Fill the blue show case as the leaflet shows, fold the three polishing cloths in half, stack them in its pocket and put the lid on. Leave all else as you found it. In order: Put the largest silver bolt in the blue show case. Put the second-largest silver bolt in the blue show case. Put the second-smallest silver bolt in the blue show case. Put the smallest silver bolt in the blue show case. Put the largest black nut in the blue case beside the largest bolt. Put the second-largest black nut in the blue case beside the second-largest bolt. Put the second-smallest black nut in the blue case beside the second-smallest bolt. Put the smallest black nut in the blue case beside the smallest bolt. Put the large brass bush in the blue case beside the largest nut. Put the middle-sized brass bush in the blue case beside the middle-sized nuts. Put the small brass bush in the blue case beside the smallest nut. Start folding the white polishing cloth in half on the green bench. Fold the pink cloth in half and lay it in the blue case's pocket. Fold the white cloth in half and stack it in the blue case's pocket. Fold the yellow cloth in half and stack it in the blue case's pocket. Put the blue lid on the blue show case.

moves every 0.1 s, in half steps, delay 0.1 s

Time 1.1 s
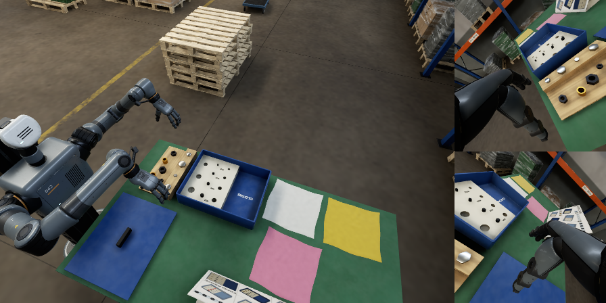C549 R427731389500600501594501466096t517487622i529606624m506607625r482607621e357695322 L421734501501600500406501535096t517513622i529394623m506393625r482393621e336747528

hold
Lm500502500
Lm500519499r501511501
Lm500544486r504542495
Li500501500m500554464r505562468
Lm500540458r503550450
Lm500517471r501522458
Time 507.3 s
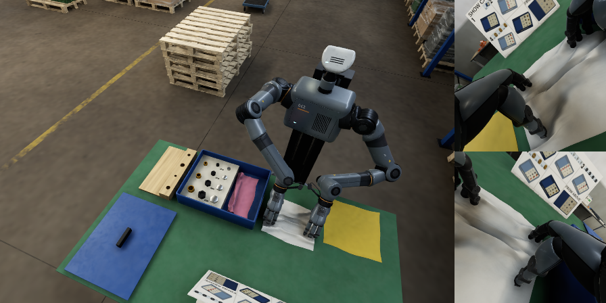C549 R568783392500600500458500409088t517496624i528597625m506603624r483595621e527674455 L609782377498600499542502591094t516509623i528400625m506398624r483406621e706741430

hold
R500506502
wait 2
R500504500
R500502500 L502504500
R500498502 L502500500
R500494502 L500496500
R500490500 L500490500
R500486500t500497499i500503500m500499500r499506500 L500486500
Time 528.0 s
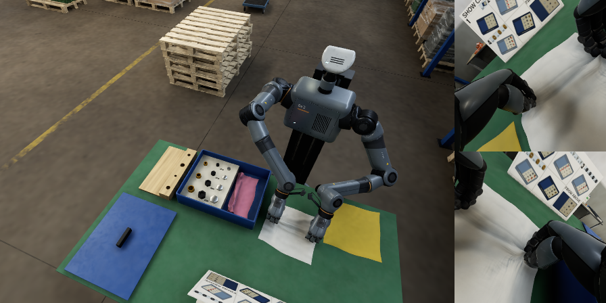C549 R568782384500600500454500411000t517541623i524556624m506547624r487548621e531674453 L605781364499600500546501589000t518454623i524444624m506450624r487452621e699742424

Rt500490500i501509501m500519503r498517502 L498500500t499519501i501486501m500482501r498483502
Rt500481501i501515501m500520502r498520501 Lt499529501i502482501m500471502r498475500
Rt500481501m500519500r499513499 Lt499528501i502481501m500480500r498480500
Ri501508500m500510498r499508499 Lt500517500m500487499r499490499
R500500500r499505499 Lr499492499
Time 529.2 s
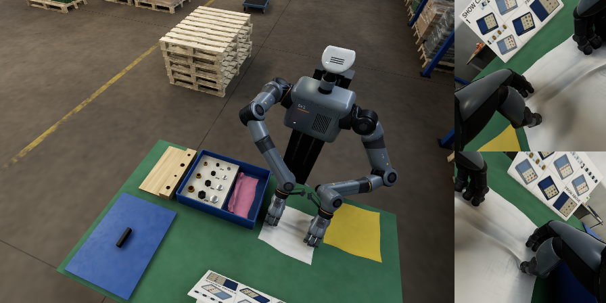C549 R568782384500600500454500411035t517521623i526572625m506572625r485572621e531674453 L605781363499600500546501589050t517487624i527420625m506420625r484420621e699742424

R498498500
R498498500t500501500 L500498500
R500498498
hold
R500498498 L498498500
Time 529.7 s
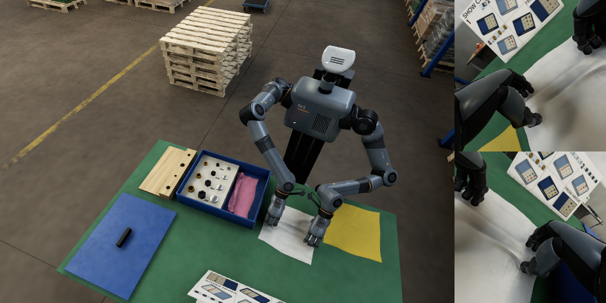C549 R568781383500600500454500411035t517521623i526572625m506572625r485572621e531674453 L605780363499600500546501589050t517487624i527420625m506420625r484420621e699742424

hold
R498500498
R498500498
hold
R500498500 L500498500
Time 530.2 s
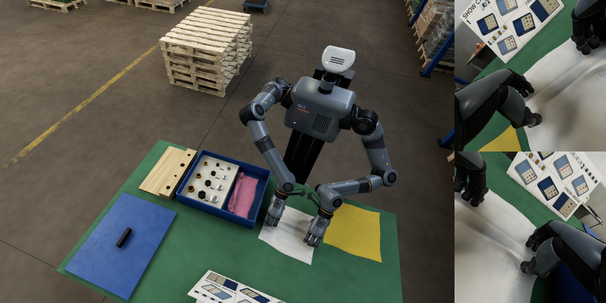C549 R567781383500600500454500411034t517522623i526572625m506572625r485572621e531674453 L605780363499600500546501589050t517487624i527420625m506420625r484420621e698742424

hold
hold
R500500500
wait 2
R500502500 L500502500
R500504500
R500504500502498500500 L500504500500498500500
R500504500 L500504500
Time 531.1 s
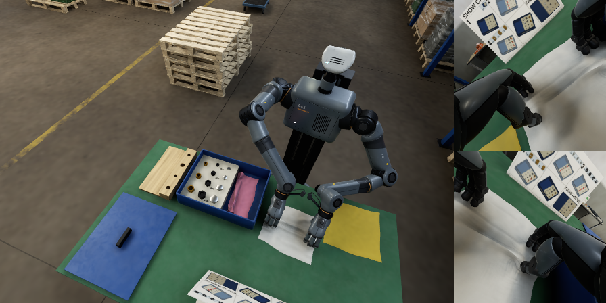C549 R567781382500600500454500411034t517522623i526572625m506572625r485572621e531675453 L605780363499600500546501589050t517487624i527420625m506420625r484420621e698742424

R500506500500500498500 L500504500
L500504500
R500502500
hold
hold
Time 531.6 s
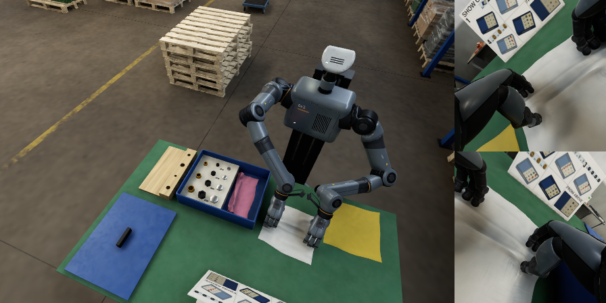C549 R568783382501600501455501411034t517522623i526572625m506572625r485572621e531675453 L605781363499600500545501589050t517487624i527420625m506420625r484420621e698742424

hold
R500502502 L500500500
R500504502 L500504500
R500506500 L500508500
R500508500 L500510500
L500510500500500500500
Ri500499500 L500512500m500499500
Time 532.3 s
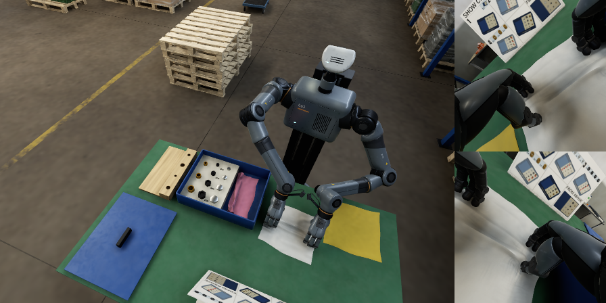C549 R568783382501600500455501411034t517522623i526573625m506572624r485572621e531676452 L605781363499600499545502589050t517487624i526421625m506421625r484420621e698742424

hold
Rt501499500 Li500499499
R500510500 L500510500
hold
Lm500499500
Rt501499501i500499500
hold
Li500500501
Lm500499501
R500508500
hold
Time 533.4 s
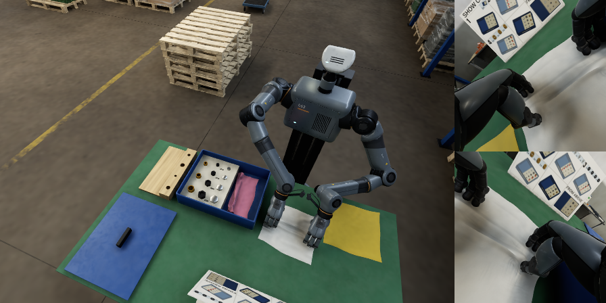C549 R568783382501600500455501411034t517522624i526572625m506572624r485572621e531676452 L605781363499600499545501589050t517487623i527420625m506420624r484420621e698742424

L500510500502500498500
hold
R500510500 Lm500498501
Lt501499501
hold
R500508500t501498500 Lm500498500
Lt501500500
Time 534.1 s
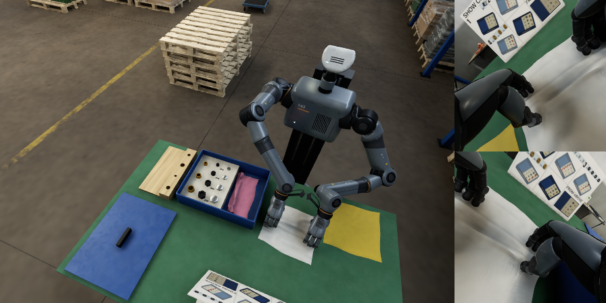C549 R568783382501600500455501411034t517522624i526572625m506572624r485572621e531676452 L605781363499600499545501589050t517486624i527420625m506420625r484420621e698742424

Lm500498500
L500512500502500500500i500499499
hold
Ri500498499
hold
Ri500499500 Li500500501
R500508500502500500500i500501500 L500510500i500501501
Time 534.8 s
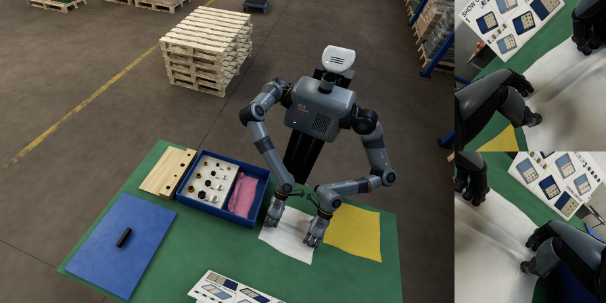C549 R568783382501600500455501411033t517522623i526570624m506572624r485572621e531676452 L605781363499600500545500589051t517486624i527419624m506420624r484420621e698742424

Lt501500499
R500510500t501498500i500501500 L500510500502500500500
hold
Ri500501501 L500510500504500498500
R500508500
Ri500502501m500501501 Lt499500501
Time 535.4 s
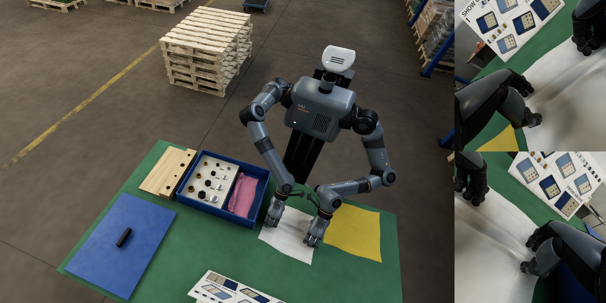C549 R568783382501600501455501411034t517521623i526571624m506572624r485572621e531676452 L605781363499600500545500589050t517486623i527420625m506420624r484420621e698742424

hold
Lm500499501
hold
Ri500503501
Rt500500501
Ri500503500
Rt500505500i499494500m500495500r500495500 Lt500495500i500505500m500505500r500505500
Rt499506500
Rm500494500r500495500 Lm500505500r500505500
Rt500506499i500497499m500494499r500495500 Lt500495500i499506500m500505500r500505500
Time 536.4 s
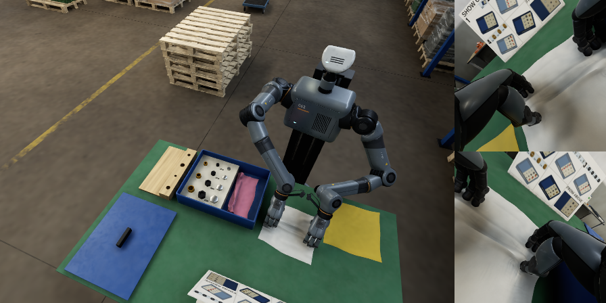C549 R567783382501600501455501411030t517523624i525569625m506569625r486568621e531676452 L604781363499600500545500589046t517483624i526421625m506422625r485423621e698742424

R500508504t500507499m500494499r500495500 Lm500505500r500505500
Rm500495500r500494500 Lt500495500i500502500m500506500r500505500
Rt500505500i500498500m500496501r501494500 Lt500495500m500506500r500505500
R500508502t500504500m500495500r501494500 Lt500494500m500506500r500505500
Rt500505500m500497500r501494500 Lt500494499m500501499r500505500
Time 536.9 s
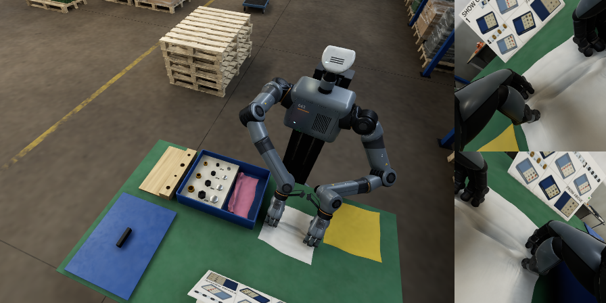C549 R567783382501600500455501411020t517529624i525568625m506562625r486560621e531676452 L604781363499600500545501589037t517478624i526422625m506426625r485431621e698742424

Rt500506499m500500499r501494500 Lt500494499r500505500
Rt500507500r501494500 Lr500505500
Rt500507500r501494499 Lt500497500r500505500
Rt500506499r500495499 Lt500497500i500501499r500505500
Rt501506498i499494499m500498500r499506500 Lt500497500r500505500
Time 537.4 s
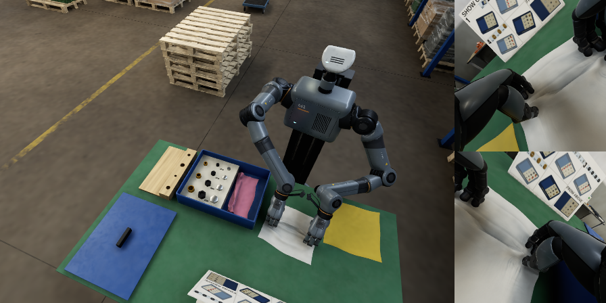C549 R568783382501600501455501411016t516533624i525569625m506561624r487551621e531676452 L605781363499600500545500589030t517470623i526422625m506427624r486439621e698742424

Rt502512496i499491498m500496499 Lt500496500i500501500r500505500
Rt502516495i499488497m500495499 Li500500501r500505500
Rt501512496m500496499r500502500 Lt500496500r500505500
R500508502i499492498 Lt501494498i500503499m500502500r499485500
R500508502t501505498m500497499r500499500 Lt501489497i499507499m500504500
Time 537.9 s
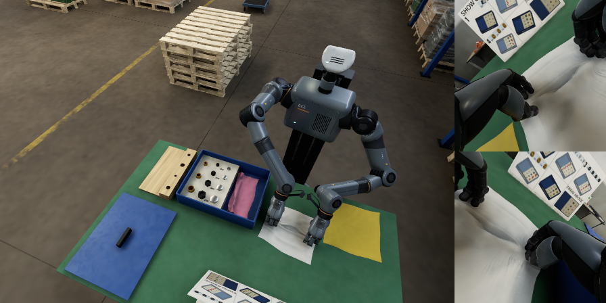C549 R567783382501600501455501411000t518547620i525562624m506557624r487557621e531676452 L605781363499600501545500589028t516469624i526422625m506427624r487447621e698742424

L502510500t502484494i499510498m500505499r499487500
R500510502i499493498r500499500 Lt501488496
Lm500503499
R500508504r500499500 L502510502r500501500
Li500506500
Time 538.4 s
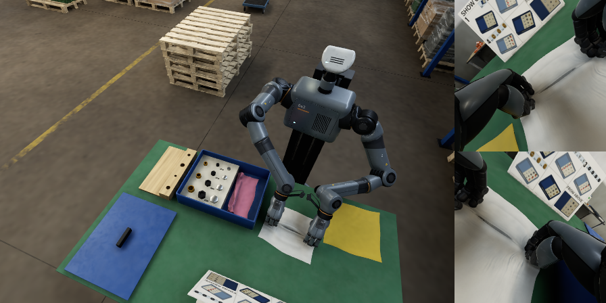C549 R567783382501600500455501411000t518548620i525560624m506555623r487556621e531676452 L604781363499600500545500589007t518453619i526427624m506432623r485431621e698742424

L502510504m500501500
Li500506500m500501500r500501500
Lt500499500
Lm500501500r500501500
R502510504 Lt500499500i500506499m500501500
Lt500499500i499507499m500502500r500501500
R502508506
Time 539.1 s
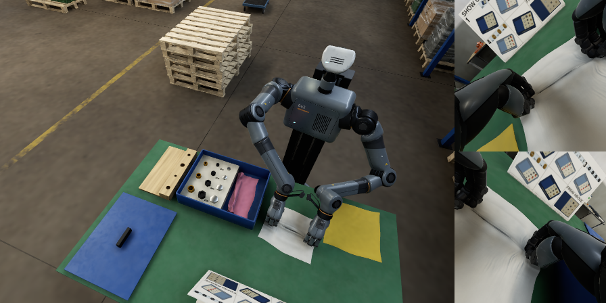C549 R567783382501600500455501411000t518549620i525559623m506555623r487555621e531676452 L604781363499600500545500589004t518451619i526428624m506434623r486433621e698742424

Lt500499500r500501500
Lt500498500r500501500
Lm500501500
Li499507499r500501500
Li499508499m500502500r500501500
Lr500501500
Lt500499500r500501500
Lt500498499i499508498r500501500
Lr500501500
L504510504m500502500
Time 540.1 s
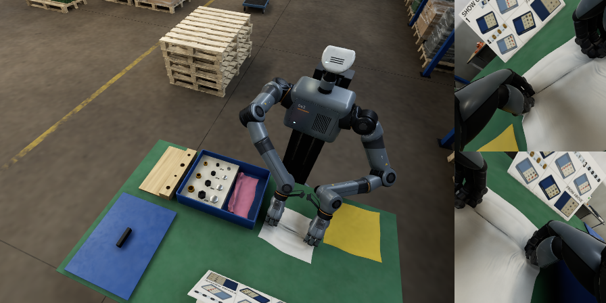C549 R567783382501600500455501411000t518549620i525559624m506555623r487555621e531676452 L604781363499600500545501589000t518449619i526430624m506436623r486436621e698742424

hold
R502510504
L502510504
hold
hold
R502508506
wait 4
Rt500502500i500495499 Lt500499500i500503500m500502500
R500506504t500501500i500496499m500499500 Lt500501501i500502500
Rt500501500 L502508504
R500504504t500501500r500499500 L502506504r500501500
R500500504 L502502502
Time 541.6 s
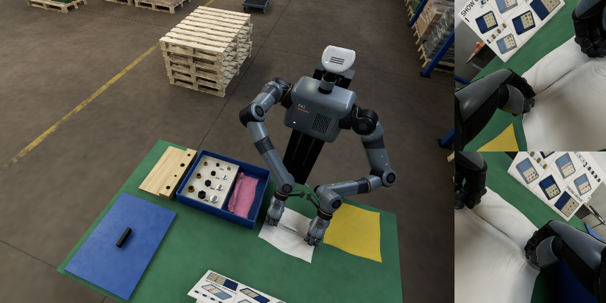C549 R567783382501600500455501411000t518549620i525560624m506555623r487555621e531676452 L604781363499600500545500589000t518450620i525434624m506435624r486436621e698742424

R500498502 L502500502
R500496500t500501500 L502498502t500501500
R500492500 L502496502r500501500
Rr500499500 L500494502
R500496500m500498500
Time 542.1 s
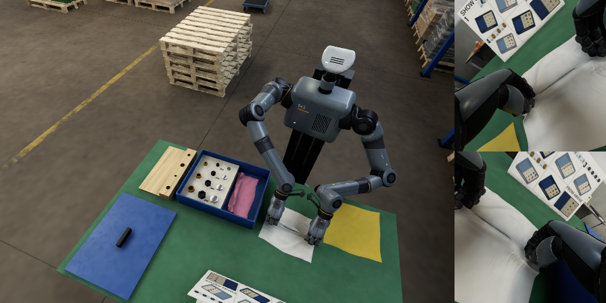C549 R567782382501600501455501411000t518548621i525559624m506555623r487554621e531675453 L605781363500600501545499589000t518451620i525435624m506437624r486438621e698742423

Rt499497503i500498501m500497501r500495500 L500498500
Rm500497501r501494500
Rt499499501i500496500m500495500
R500500500t500501500i499494499m500494499
Ri499494500m500494499
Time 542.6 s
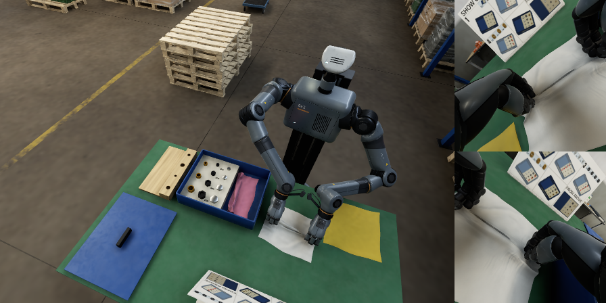C549 R567781382501600501455502411000t517545624i524558625m506552625r487548621e531675453 L605780363500600501545499589000t518452620i525435623m506437624r486438621e698742423

Ri499494500
Ri499493499
Ri500495499
Rt500508497i499494497m500496498
Rt501513496i499492497m500495498
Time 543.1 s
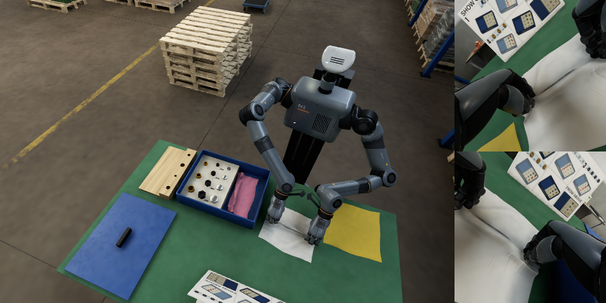C549 R567781382501600501455502411000t517543624i524554626m506550626r487547621e531675453 L605780363500600501545499589000t518452620i525435623m506437624r486438621e698742423

Ri499492497
Rm500495497
Rt501512496m500495497
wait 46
Rt501511496 L500498500t500500501
R500498500t500503498i500497498m500502498r499506500 Lt500506502i500499500m500499500r500498500
R500496500t500490500i501508500m500511500r499513500 L500496498t499516503i500498501m500496501r500496500
